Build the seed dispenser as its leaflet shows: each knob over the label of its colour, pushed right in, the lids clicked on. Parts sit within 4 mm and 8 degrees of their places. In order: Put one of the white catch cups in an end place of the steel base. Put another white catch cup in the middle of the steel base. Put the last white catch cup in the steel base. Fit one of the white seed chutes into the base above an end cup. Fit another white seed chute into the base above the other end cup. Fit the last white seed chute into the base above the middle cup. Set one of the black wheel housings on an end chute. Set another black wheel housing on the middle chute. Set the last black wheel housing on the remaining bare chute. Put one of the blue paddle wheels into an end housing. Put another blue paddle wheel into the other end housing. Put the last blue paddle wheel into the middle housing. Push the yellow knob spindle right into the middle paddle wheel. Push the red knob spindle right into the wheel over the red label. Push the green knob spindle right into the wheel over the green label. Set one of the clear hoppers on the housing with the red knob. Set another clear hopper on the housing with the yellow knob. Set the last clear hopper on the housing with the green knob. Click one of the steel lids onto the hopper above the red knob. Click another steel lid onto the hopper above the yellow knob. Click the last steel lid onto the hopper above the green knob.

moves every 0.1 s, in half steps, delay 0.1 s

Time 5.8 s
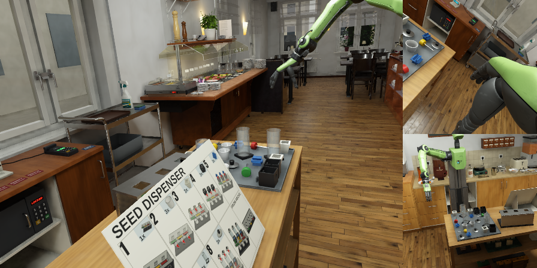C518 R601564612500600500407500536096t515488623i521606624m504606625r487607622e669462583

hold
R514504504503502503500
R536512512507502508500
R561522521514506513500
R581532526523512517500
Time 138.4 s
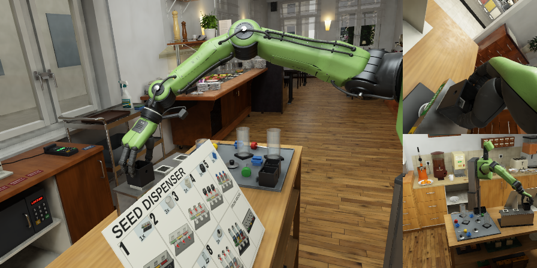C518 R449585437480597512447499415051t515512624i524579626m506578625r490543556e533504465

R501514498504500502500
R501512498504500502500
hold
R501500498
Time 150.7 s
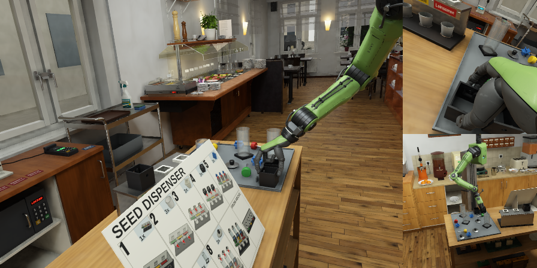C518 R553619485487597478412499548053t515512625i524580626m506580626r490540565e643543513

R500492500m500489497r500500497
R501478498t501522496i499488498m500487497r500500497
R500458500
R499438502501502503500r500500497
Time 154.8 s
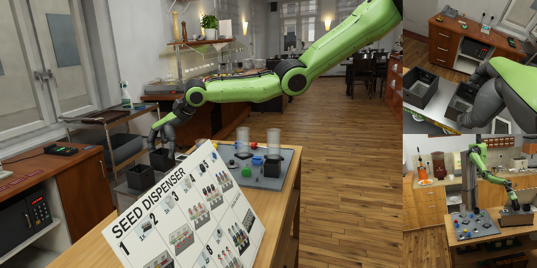C518 R463584459486597479415499553051t515513624i523579625m506579625r490543556e565533461

R501502498
R501506498
R501510498
R500510500499500497500
R500512500
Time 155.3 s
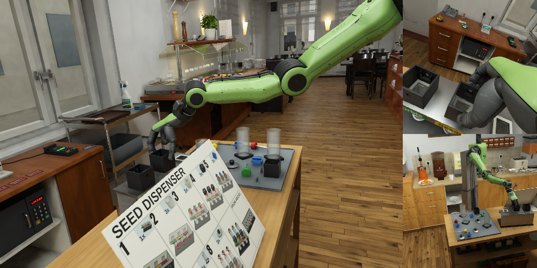C518 R463585459486597479415500553051t515513624i523579625m506579625r490543556e565532460

R500512500i500489499
R500508500499500502500
hold
hold
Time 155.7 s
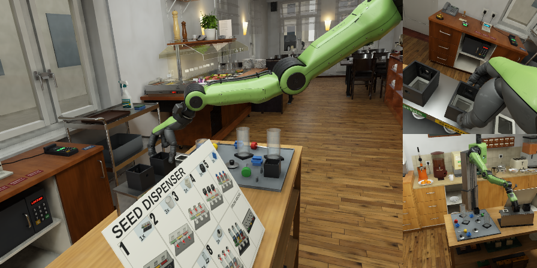C518 R463587459487597479415500553051t515513624i524579625m506579625r490543556e564531460

Rt501517497i499492499m499491498
Rt500506500i500497500m500497500
Rt500499500i500501500m500501500
R501500498t500498500i500502500m500502500
Rt500498500i500504500m500503500
Rt500497500i500504500m500504500
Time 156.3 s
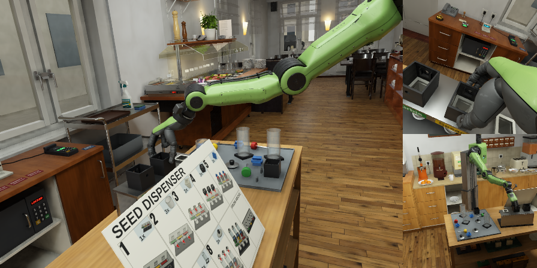C518 R463587459486597479415500553055t515510624i524581625m506581625r490543556e564532460

R500500500t500493500i500508500m500508500r500498504
Rt500494500r500497506
Rt500497500r500498508
hold
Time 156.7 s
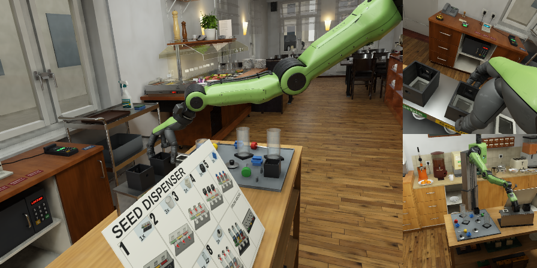C518 R463588459486597479415500553069t515504624i524589625m506589625r490540560e564532460

R500498500r500500504
R500486500
R500474500
R500462500503500499500
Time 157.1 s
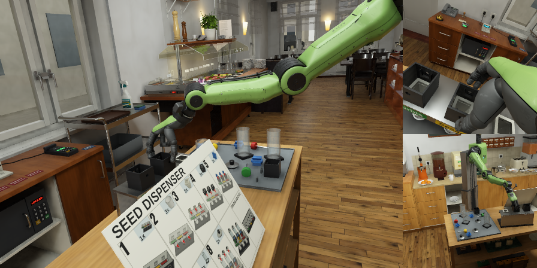C518 R463585459486597479416500554070t515504624i524589625m506589625r490540566e565532460

R502458501
R504462502500502500500
R511476505499506497500
R523490513498512495500
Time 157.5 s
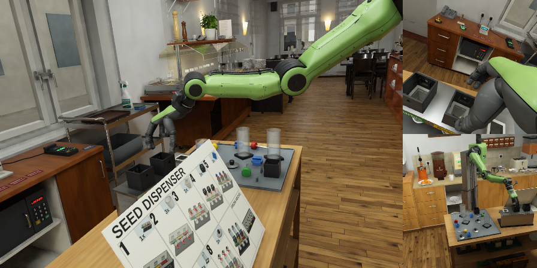C518 R464578459487597480417500555070t515504624i524589625m506589625r490540566e565533462

R537500521494518493500
R558514531493528490500
R576522541492536490500
R592528549493542490500
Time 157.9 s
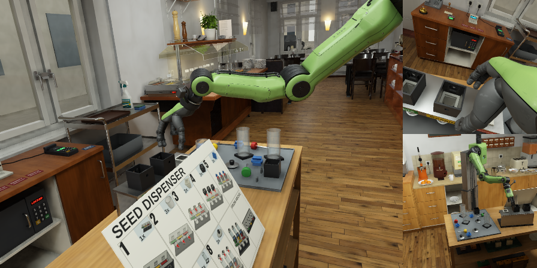C518 R473579464488597478426506567070t515504624i524589625m506589625r490540566e570538465

R603530549495544491500
R609530550498546490500
R611528551499546493500
R612528549502544496500
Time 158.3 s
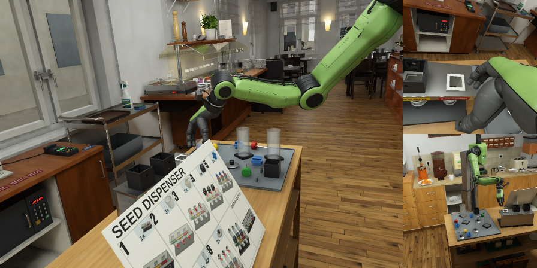C518 R494585475487597479452512587070t515504624i524589625m506589625r490540566e583548476

R613528547503542497500
R613526547503542497500
R613524547505542498500
R613522545507540499500
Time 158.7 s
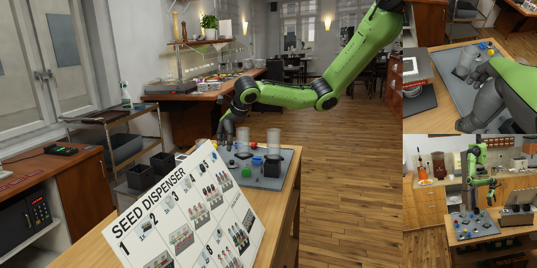C518 R518590485482597486480510597070t515504624i524589625m506589625r490540566e599553488

R614520544509540500500
R615518546511538501500
R612518543513536501500
R602516538510534502500
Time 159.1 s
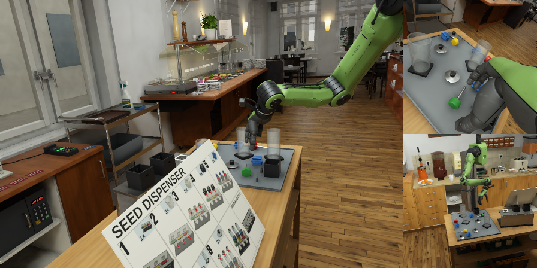C518 R541594494479598498508503600070t515504624i524589625m506589625r490540566e615553498

R590512535510530502500
R571508528508522502500
R553506520506516501500
R528504511
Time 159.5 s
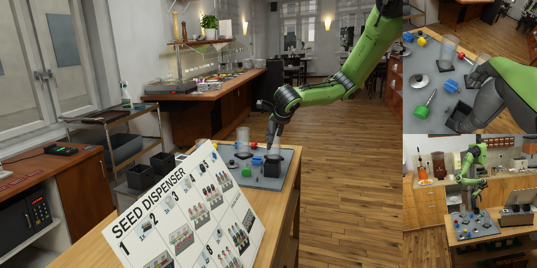C518 R559596501477597509526497596070t515504624i524589625m506589625r490540566e627550506

hold
hold
hold
hold
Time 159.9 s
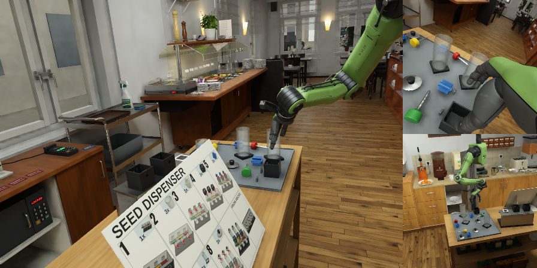C518 R561597502478597511529496596070t515504624i524589625m506589625r490540566e629549507

R499520502497504497500t500499500i499501500m500501500
R497544503495508491500
R495564502493512486500
R496574500491512485500
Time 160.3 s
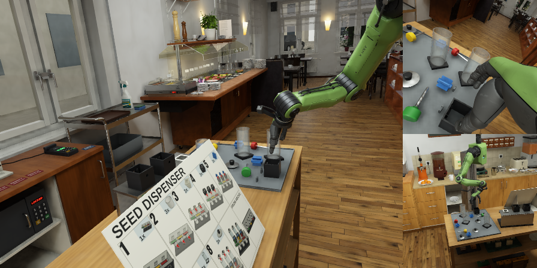C518 R561603502482598509532497595071t515504624i523590625m506590625r490540566e628551504

R499568497492510488500
R502556496493506490500
R501540498495504496500
R501528498496502500500
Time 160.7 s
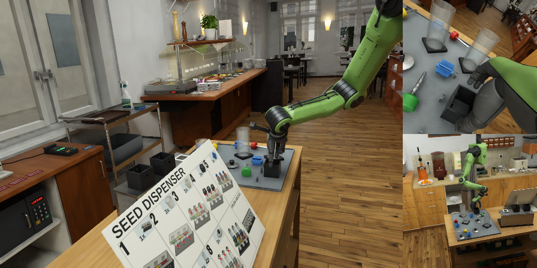C518 R560616502491600505538499592071t515504624i523590625m506590625r490540566e625556497

R500514500497500501500
hold
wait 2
Rt500505500i500495500m500495500
R500500500
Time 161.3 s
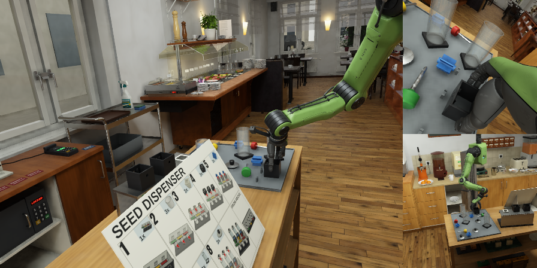C518 R561619502491600504538500592071t515504624i523590625m506590625r490540566e625557495

Rt500505500i500495500m500495500
Rt500505500i500495500m500495500
Rt500504500i500495500m500495500
Rt500504500i500495500m500495500
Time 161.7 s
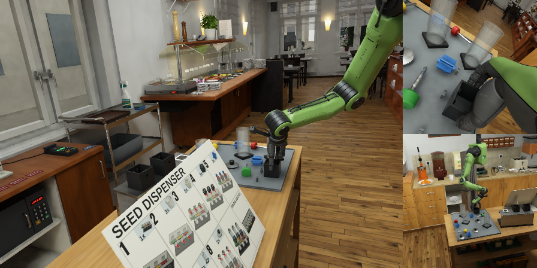C518 R560619502491600504538500592058t515510624i523583625m506583625r490540566e625557495

Rt500504500i501495500m500495500
Rt501500500i501500500m500499500
Rt501508500i500497500m500497499r500500499
Rt501517498i499494499m500493498r500500497
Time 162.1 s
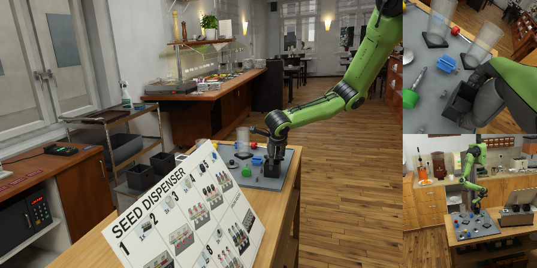C518 R560619502491600504538500592054t515511624i524580625m506580626r490540566e625557495

Rt501523497i499490499m500490498
Ri499490499m500490498r500500497
R500492500500500500500t501523496i499488498m500488497r500500497
R500476500503500499500t501522496
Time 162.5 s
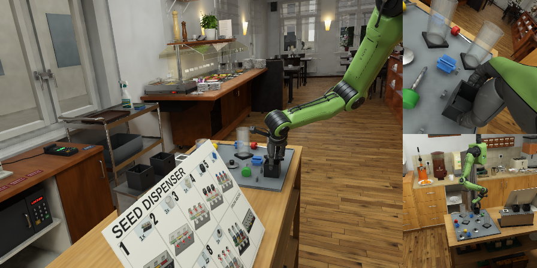C518 R560619502491600504538500592051t515514625i524580625m506580625r490540562e625557495

R502454501505498502500r500500497
R502432501508494506500
R499424502509492509500i499489499r500501497
R495428506509492513500
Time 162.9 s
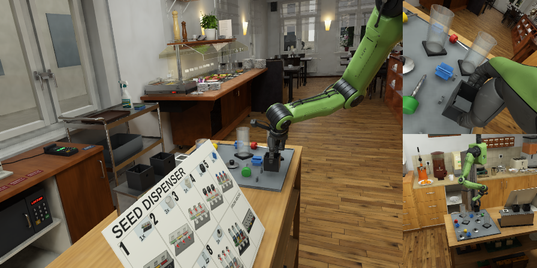C518 R560610502489599507537497593051t515513624i524579625m507579625r490540559e626555499

R483444514509494513500
R468460523508500510500r500501499
R446472537508508506500
R428478553508516502500
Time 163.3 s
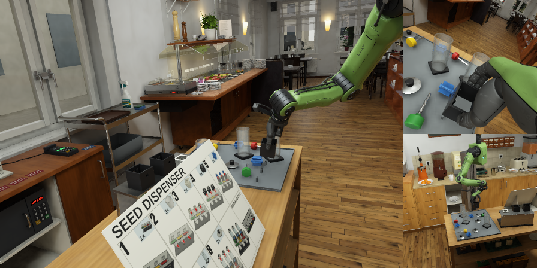C518 R555597506480597514534494594051t515513624i524579625m507579625r490542557e622550505

R412476567508524497500t502523496r500501499
R405472577504534495500
R406464580499540493500
R418458574491542491500
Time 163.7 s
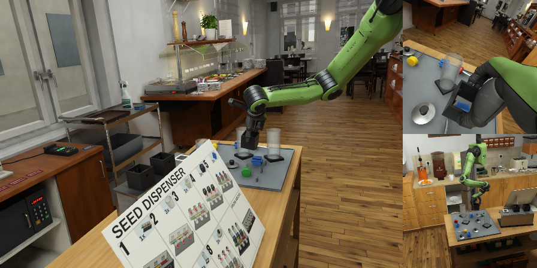C518 R537592521486597521552489585051t515513624i524579625m507579625r490543556e600545500

R434454562486540492500
R450452552483536494500
R464458541485528500500
R473468530488518503500
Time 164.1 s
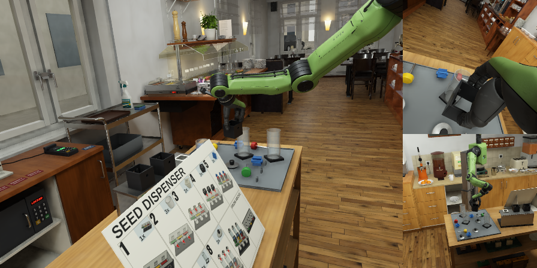C518 R526584532496599515571493570051t515513624i524579625m507579625r490543556e583536496

R483480518492510503500
hold
R499498502500502500500
R501500498500500500500
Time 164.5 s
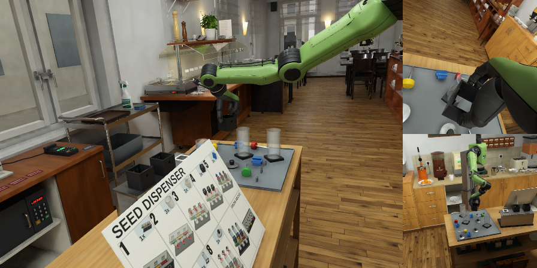C518 R522580536495600508577498563051t515513624i524579625m507579625r490543556e575528495

hold
B502500504
B506500517
B513500535
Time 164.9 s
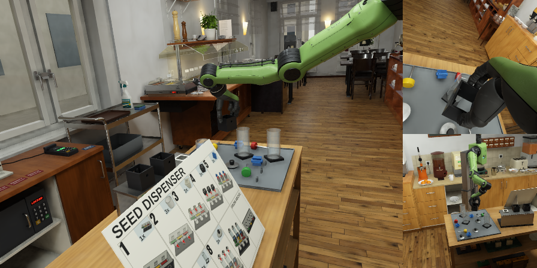C518 R519580534495600508576499565051t515513624i524579625m507579625r490543556e573528493

R494500493 B519501552
B523501564
B525502568
B524501564
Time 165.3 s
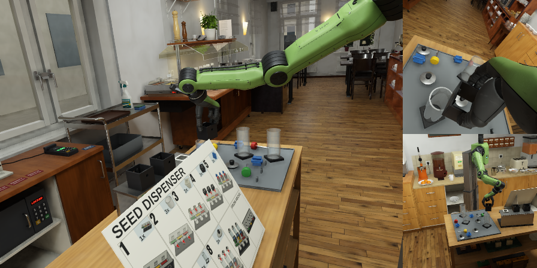C518 R496580508494600507566499575051t515513624i524579625m507579625r490543556e559528479

R504496500 B521501555
B516501543
B509500526
R502500505
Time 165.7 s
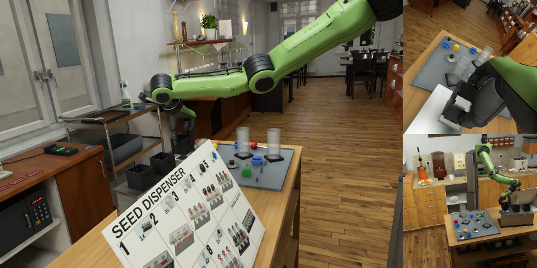C518 R477580478493600506554498584051t515513624i524579625m507579625r490543556e542528458

R503498508
R503498508
hold
hold
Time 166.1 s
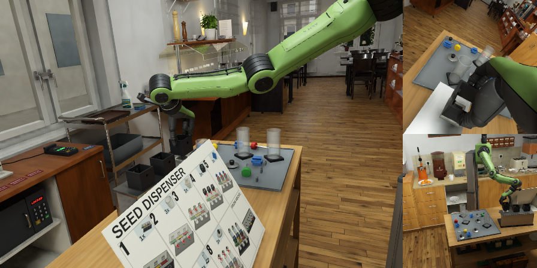C518 R477580479493600506554499584051t515513624i524579625m507579625r490543556e541528456

hold
hold
hold
hold
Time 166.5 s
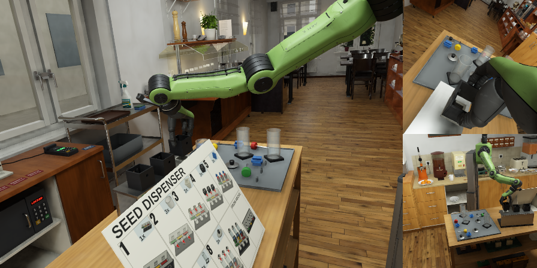C518 R477580478493600506554498584051t515513624i524579625m507579625r490543556e541528456

hold
R498508499
R497516501501502503500
R498520504
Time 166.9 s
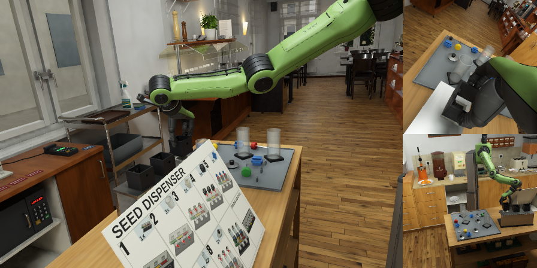C518 R477581478493600506554499584051t515513624i524579625m507579625r490543556e541528456

R501516503501500503500
hold
R500502500
hold
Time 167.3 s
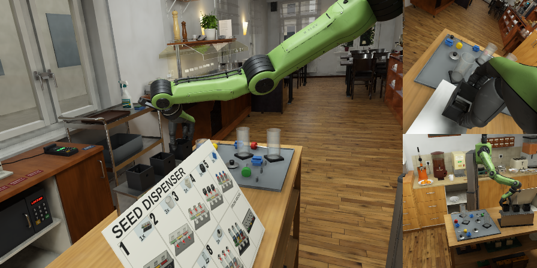C518 R477584479491599507554499584051t515513624i524579625m507579625r490543556e541528455

hold
R500502500
R500506500
R501508498
R501510498
R500512500500500500500
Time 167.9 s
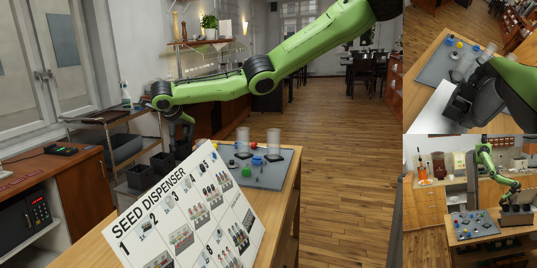C518 R477585479491599506554500584051t515513624i524579625m507579625r490543556e541528455

R500514500
hold
R501504498500500500500
R500500500
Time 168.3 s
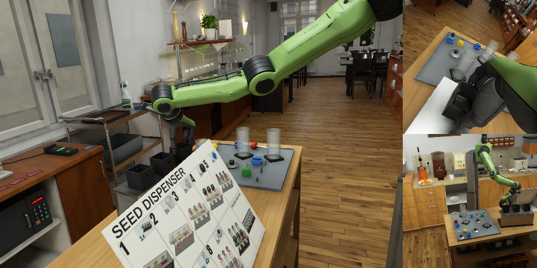C518 R477587479491599506554500584051t515513624i524579625m507579625r490543556e541529454

hold
Rt502517498i499491499m499492499
Rt500506500i500497500m500497500
Rt500499500i500501500m500501500
Rt500498500i500502500m500502500
Rt500497500i500503500m500503500
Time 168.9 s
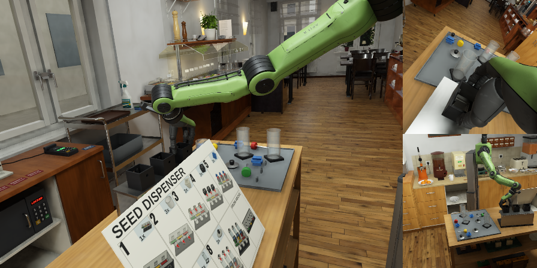C518 R477587479491599506554500584054t515511625i524581625m506581625r490543556e541529454

Rt500496500i500504500m500504500
Rt500493500i500507500m500507500r500498504
Rt500495500i500506500m500506500r500497506
Rr500498508
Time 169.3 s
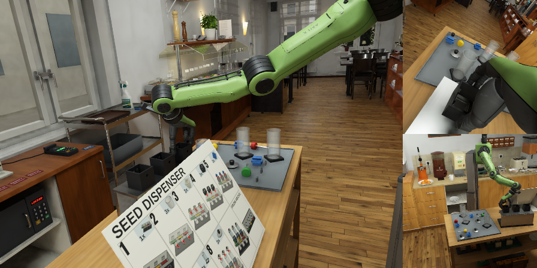C518 R477587479491599506554500584066t515506625i524587626m506587625r490541558e541529454

hold
R501498498r500500504
R501486498
R500472500501502498500
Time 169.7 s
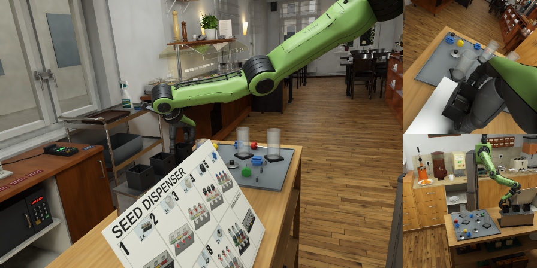C518 R477587479491599506554500584069t515504625i524589626m506589625r490540565e541529454

R499460502
R499454502501500498500
R503458508502502496500
R510466518500504491500
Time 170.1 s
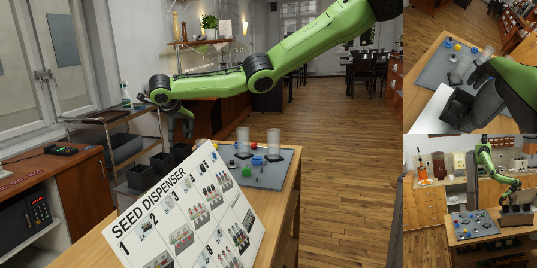C518 R477579479492599507555499584069t515504625i524589626m506589625r490540565e540527456

R519474540497508483500
R532478561491512476500
R546484576489516471500
R561490583489518471500
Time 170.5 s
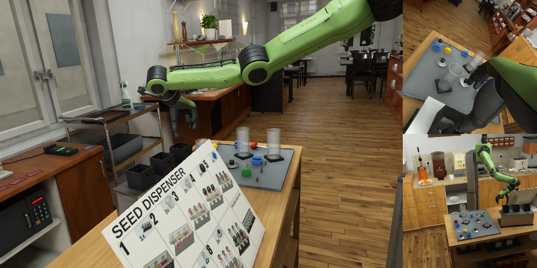C518 R482574489506600503560494580069t515504625i524589626m506589625r490540565e538522459

R565508578502512477500
R564528571517506482500
R561552563536494488500
R565566560549484494500
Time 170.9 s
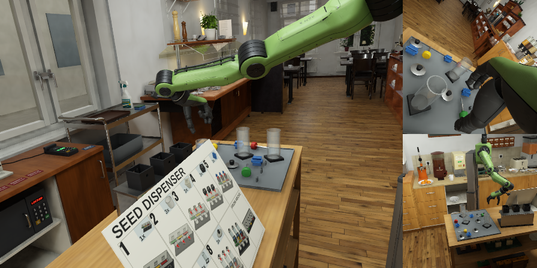C518 R497578507522597511563477574070t515504625i524589626m506589625r490540565e541522466

R569572551551474499500
R575566543546468501500
R583556534540464503500
R596548526533462504500
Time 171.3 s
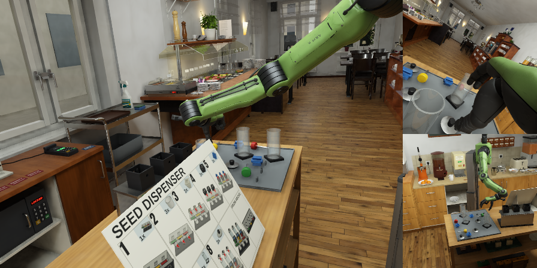C518 R510590516518588543549454574070t515504625i524589626m506589625r490540565e556535475

R609540521525462503500
R621532520520466500500
R618522517512472499500
R606514513508480497500
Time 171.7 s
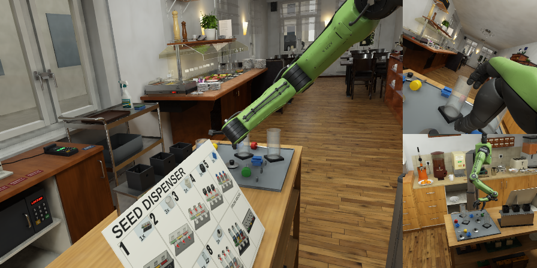C518 R532598522502579561530442575070t515504625i524589626m506589625r490540565e580538492

R584508510504486495500
R562506509502492496500
R535504505
R514502502
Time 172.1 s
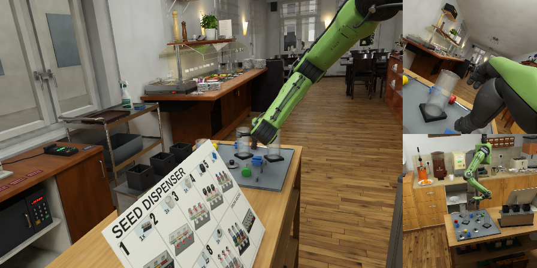C518 R549599524497578563522439576070t515504625i524589626m506589625r490540565e594532502

hold
hold
Rt500506500i500494500m500493500
Rt500511500i500488500m500488500
